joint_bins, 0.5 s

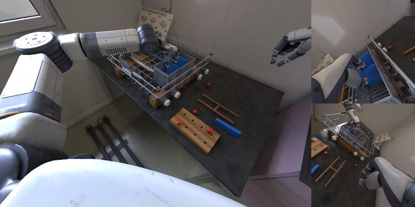R joints 88 46 -51 63 96 -95 -40, 632 -330 283, 0 0 -100, 51 86 0, 0, tips 15 36 124, 16 58 125, 6 44 74, -10 40 66, -22 39 59. L joints 98 40 -95 97 66 -46 40, 656 89 182, 22 -12 -97, -85 47 -25, 20, tips 15 -29 125, 23 -64 125, 6 -65 125, -10 -40 65, -22 -40 59. Torso joints 568. Base. Camera 122 21 513, 59 17 -79, 28 -96 0

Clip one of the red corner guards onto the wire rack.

110 147 124 184 125 155 179 67 128 114 128 127 142 128 128 128 128 128 128 128 128 128 128 133 128 131 127 135 124 124 54 128 128 128 128 128 128 128 128 128 128 128 128 129 129 129 129 128 128 128
